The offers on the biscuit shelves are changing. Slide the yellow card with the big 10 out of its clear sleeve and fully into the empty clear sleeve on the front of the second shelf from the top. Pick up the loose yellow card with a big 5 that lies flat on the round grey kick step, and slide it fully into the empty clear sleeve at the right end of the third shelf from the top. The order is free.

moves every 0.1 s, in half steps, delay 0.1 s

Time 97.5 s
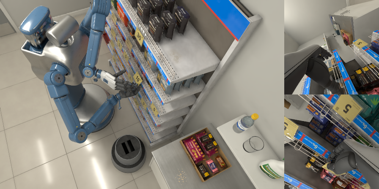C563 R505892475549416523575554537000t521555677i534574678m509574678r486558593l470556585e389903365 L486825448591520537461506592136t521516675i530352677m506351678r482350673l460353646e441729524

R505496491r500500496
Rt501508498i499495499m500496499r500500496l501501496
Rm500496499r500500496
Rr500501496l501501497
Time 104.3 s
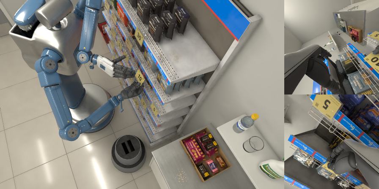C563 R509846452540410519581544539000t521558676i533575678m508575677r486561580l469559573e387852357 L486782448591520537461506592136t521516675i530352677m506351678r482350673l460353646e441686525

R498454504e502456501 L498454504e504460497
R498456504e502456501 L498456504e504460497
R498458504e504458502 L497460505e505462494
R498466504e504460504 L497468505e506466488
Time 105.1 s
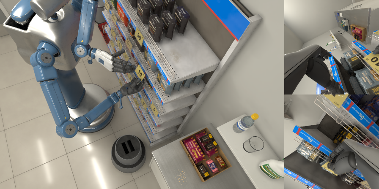C563 R509832452540410519581544539000t521558676i533575678m509575677r486561579l469559572e387836357 L486768448591520537461506592136t521516675i530352677m506351678r482350673l460353646e441671524

hold
hold
R497500510505504498500
R495506513512510499500
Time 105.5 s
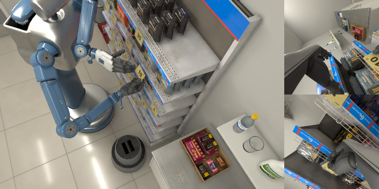C563 R509832452540410519581544539000t521558676i533575677m509575677r486561579l469559572e387836357 L486768448591520537461506592136t521516675i530352677m506351678r482350673l460353646e441671524

R495514520516516499500
R495518522519520498500
R496520525521520497500
R495518524521520497500
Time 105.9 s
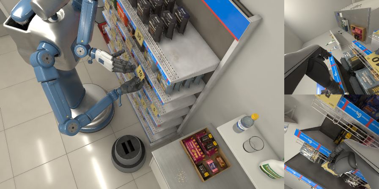C563 R508835454540408506585539534000t521558676i533575677m509575677r486561579l469559572e388846365 L486767448591520537461506592136t521516675i530352677m506351678r482350673l460353646e441671524

R495518524521520497500
R497518523521520497500
R498518526521520497500
R498516526521518497500
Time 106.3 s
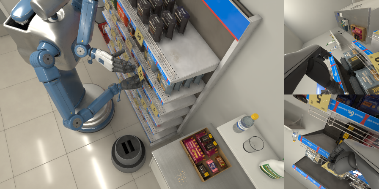C563 R508839457537408486591532527000t521558676i533575677m509575677r486561579l469559572e390858379 L486767448591520537461506592136t521516675i530352677m506351678r482350673l460353646e441671524

R501514530520514497500
R503512530518512496500
R503508526513510496500
R501508521510506498500
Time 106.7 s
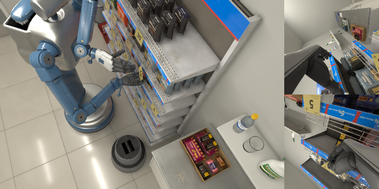C563 R508843461532410469594526521000t521558676i533575677m509575677r486561579l469559572e392867394 L486767448591520537461506592136t521516675i530352677m506351678r482350673l460353646e441671524

Re512502517
hold
R499496502
hold
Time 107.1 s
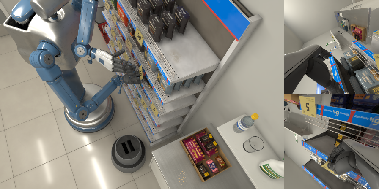C563 R508844463530411464595524519000t521558676i533575677m509575677r486561579l469559572e394868399 L486767448591520537461506592136t521516675i530352677m506351678r482350673l460353646e441671524

hold
hold
R502498505
R505498507
R507498508
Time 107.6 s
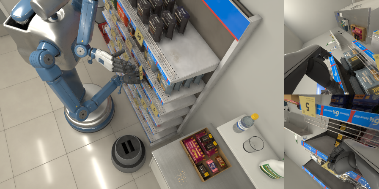C563 R508844464530411464595525519000t521558676i533575677m509575677r486561579l469559572e394868399 L486767448591520537461506592136t521516675i530352677m506351678r482350673l460353646e441671524

R505498507
R502498505
hold
hold
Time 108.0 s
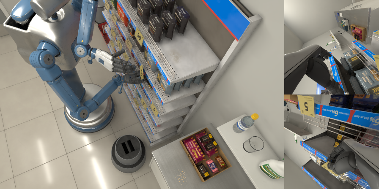C563 R510844464530411464595524519000t521558676i533575677m509575677r486561579l469559572e395868400 L486767448591520537461506592136t521516675i530352677m506351678r482350673l460353646e441671524

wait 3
R498498504
hold
hold
R500498500
R501498494
R502496492
R504496493
R504498493t500515494i499492497
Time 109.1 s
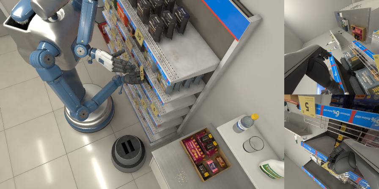C563 R510844463530411465595525519000t521558676i533575677m509575677r486561579l469559572e395868399 L486767448591520537461506592136t521516675i530352677m506351678r482350673l460353646e441671524

R504498493
R502498496
hold
hold
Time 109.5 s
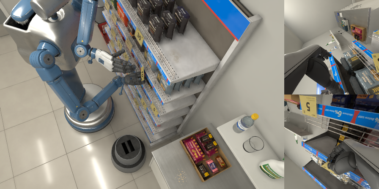C563 R511844461530411465595524519000t521558675i534575677m509575677r486561579l469559572e395868398 L486767448591520537461506592136t521516675i530352677m506351678r482350673l460353646e441671524

hold
R496498504
R494498504
hold
hold
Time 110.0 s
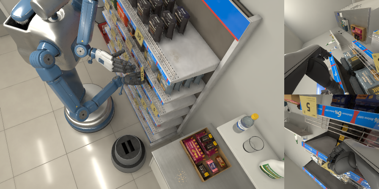C563 R510844461530412464595525519000t521558675i534575677m509575677r486561579l469559572e395868398 L486767448591520537461506592136t521516675i530352677m506351678r482350673l460353646e441671524

R498498504
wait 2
R497496505
R496496507
R495498509
R497500510
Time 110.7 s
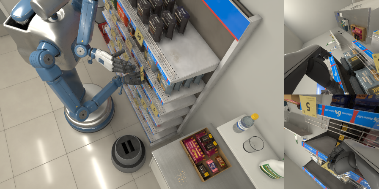C563 R510844462530412464595525519000t521558675i534575677m509575677r486561579l469559572e395868398 L486767448591520537461506592136t521516675i530352677m506351678r482350673l460353646e441671524

R497498510
R495498509
R495498509
R495498509
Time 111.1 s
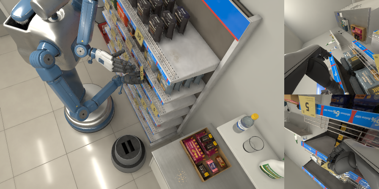C563 R510844463530412464595525519000t521558675i534574677m509575677r486561579l469559572e395868399 L486767448591520537461506592136t521516675i530352677m506351678r482350673l460353646e441671524

R498498504
R499496502
hold
hold
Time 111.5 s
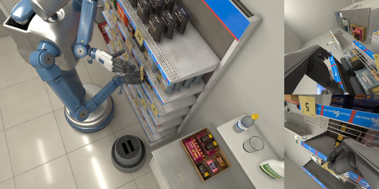C563 R510844463530412464595525519000t521558675i534574677m509576677r486561579l469559572e394868400 L486767448591520537461506592136t521516675i530352677m506351678r482350673l460353646e441671524

hold
hold
R503498504500494500500
R504498504502488501500
R506498505502486501500
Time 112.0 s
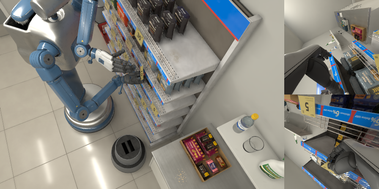C563 R510844463531412465595525521000t521558675i534574677m509576677r486561579l469559572e395868399 L486767448591520537461506592136t521516675i530352677m506351678r482350673l460353646e441671524

R505498503499486502500
R503498504498486504500
R499494502496486507500
R496492503495486509500
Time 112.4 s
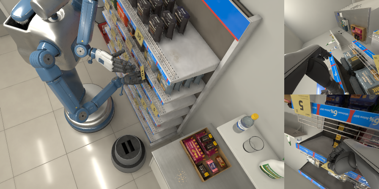C563 R512844464536412467592526530000t521558675i534574677m509575677r486561579l469559572e394866394 L486767448591520537461506592136t521516675i530352677m506351678r482350673l460353646e441671524

R495492502495486511500
R491492500496488512500
R489490499495488513500
R489490499493488514500
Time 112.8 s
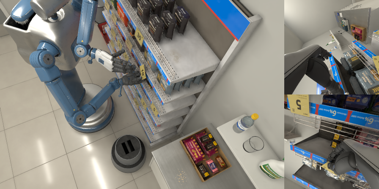C563 R511843464545415474586534538000t521558675i534574677m509576677r486561579l469559572e391862386 L486767448591520537461506592136t521516675i530352677m506351678r482350673l460353646e441671524

R489490499494488512500
R493492501496492507500
hold
hold
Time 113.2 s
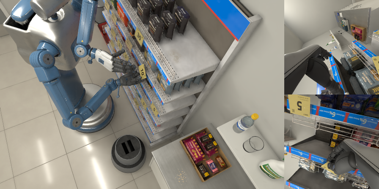C563 R510842463554418480579542544000t521558675i534574677m509575677r486561579l469559572e388858379 L486767448591520537461506592136t521516675i530352677m506351678r482350673l460353646e441671524

hold
hold
Rt501515495m499492497
R497496501497500501500
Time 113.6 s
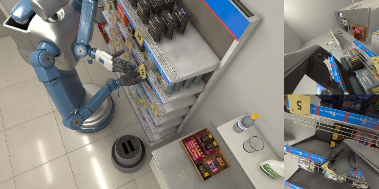C563 R510842464554418481579543544000t521558675i534574677m509575677r486561579l469559572e388858379 L486767448591520537461506592136t521516675i530352677m506351678r482350673l460353646e441671524

R495494497491496504500
R492490494487492504500
R493488492484490505500
R494488490483492503500e498462459
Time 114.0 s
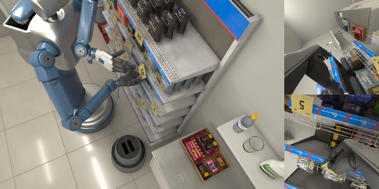C563 R509841463557419487577547543000t521558676i534574677m508575678r486561579l469559572e387855375 L486767448591520537461506592136t521516675i530352677m506351678r482350673l460353646e441671524

R495488493484492501500
R498488495483492498500
R500494496484490496500
R501496498488492494500
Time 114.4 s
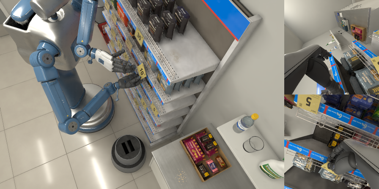C563 R509839461558419500574553542000t521558676i534574677m508575678r486561579l469559572e386848367 L486767448591520537461506592136t521516675i530352677m506351678r482350673l460353646e441671524

R500498500493496496500
R499498502496498498500
hold
R498498504
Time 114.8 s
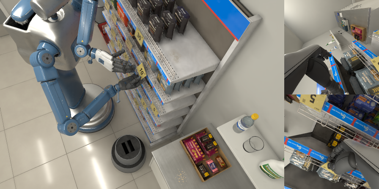C563 R509839461556417507573553542000t521558676i534574677m508575678r486561579l469559572e386845364 L486767448591520537461506592136t521516675i530352677m506351678r482350673l460353646e441671524

R498496504498500499500
R501492503493498496500
R504490500489494495500
R507488499488492494500
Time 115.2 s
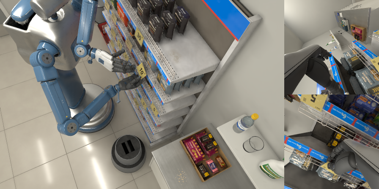C563 R509838461555417509574553541000t521558676i534574677m508575678r486561579l469559572e386844364 L486767448591520537461506592136t521516675i530352677m506351678r482350673l460353646e441671524

R504488500488494494500
R504488502488494494500
R504488502488492494500
R505486503488492494500
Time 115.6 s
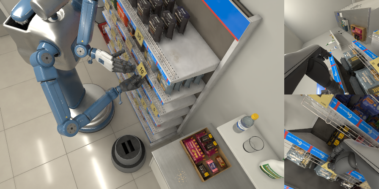C563 R510836461551416519574554540000t521558676i534574677m508575678r486561579l469559572e387840361 L486767448591520537461506592136t521516675i530352677m506351678r482350673l460353646e441671524

R504488504489494495500i498493498m500492496
R499494506493498496500
R495496509
R494498512
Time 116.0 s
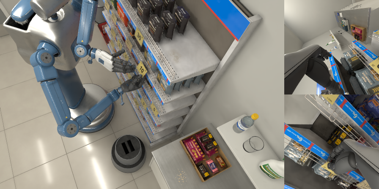C563 R511834462546416527575554539000t521558676i533574677m509575678r486561579l469559572e389837359 L486767448591520537461506592136t521516675i530352677m506351678r482350673l460353646e441671524

R495498511
R496498507
hold
hold
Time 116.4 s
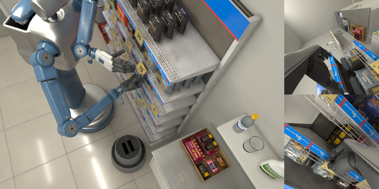C563 R510834463546416527575554539000t521558676i533574677m509575678r486561579l469559572e389838359 L486767448591520537461506592136t521516675i530352677m506351678r482350673l460353646e441671524

hold
R497498505
R493498510
R491498513
R493496514500502500500
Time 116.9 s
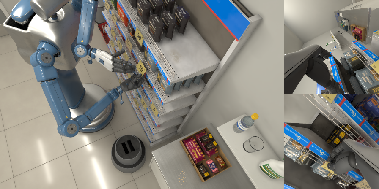C563 R510835464547416527575554539000t521558676i533574677m509575678r486561579l469559572e389838359 L486767448591520537461506592136t521516675i530352677m506351678r482350673l460353646e441671524

R493496514
R493498514
R493498514
R493498514
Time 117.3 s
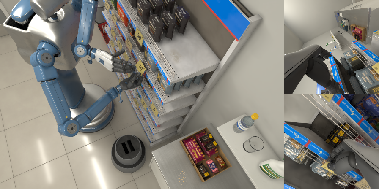C563 R509834466547416527575554538000t521558676i533574677m509575677r486561579l469559572e388840360 L486767448591520537461506592136t521516675i530352677m506351678r482350673l460353646e441671524

R494498512
R494498512
R494498512
R493498514
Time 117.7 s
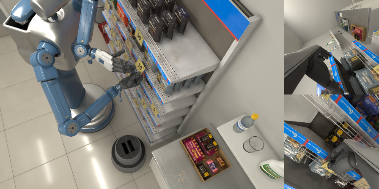C563 R508834469547416527575554538000t521558676i533574677m509575677r486561579l469559572e388841361 L486767448591520537461506592136t521516675i530352677m506351678r482350673l460353646e441671524

R493498514
R494498512
R494498512
R494498512
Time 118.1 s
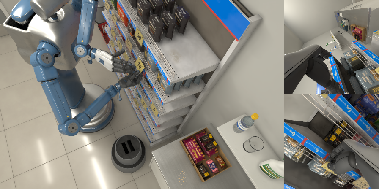C563 R507834470547416527575554538000t521558676i533574677m509575677r486561579l469559572e389842362 L486767448591520537461506592136t521516675i530352677m506351678r482350673l460353646e441671524

R493498514
R493498514
R493498514500502500500e507502504
R494498512
